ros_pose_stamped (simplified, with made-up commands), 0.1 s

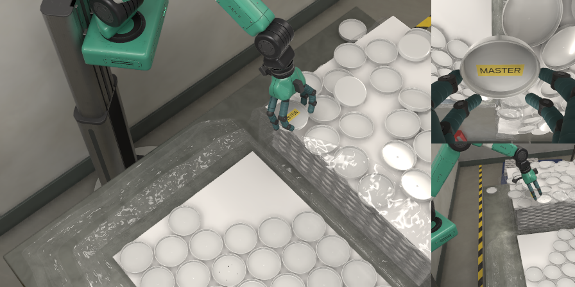R 597 -278 313, 29 -20 -94, 58 81 0, 90, tips 19 -56 146, 18 51 146, -18 37 146, -18 -38 146. Camera 585 -1235 1730, -11 51 -85, 99 16 -3
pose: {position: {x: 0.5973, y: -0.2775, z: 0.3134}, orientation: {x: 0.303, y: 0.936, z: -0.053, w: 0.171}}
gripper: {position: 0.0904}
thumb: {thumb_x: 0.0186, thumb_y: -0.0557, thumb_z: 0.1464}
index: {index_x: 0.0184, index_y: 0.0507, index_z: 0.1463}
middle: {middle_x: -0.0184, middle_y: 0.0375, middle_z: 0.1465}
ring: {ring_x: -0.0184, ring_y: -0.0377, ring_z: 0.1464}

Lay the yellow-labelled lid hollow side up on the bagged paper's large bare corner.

pose: {position: {x: 0.5470, y: -0.3066, z: 0.3125}, orientation: {x: 0.301, y: 0.936, z: -0.055, w: 0.172}}
gripper: {position: 0.0750}
thumb: {thumb_x: 0.0186, thumb_y: -0.0506, thumb_z: 0.1463}
index: {index_x: 0.0184, index_y: 0.0427, index_z: 0.1463}
middle: {middle_x: -0.0184, middle_y: 0.0399, middle_z: 0.1465}
ring: {ring_x: -0.0184, ring_y: -0.0402, ring_z: 0.1464}
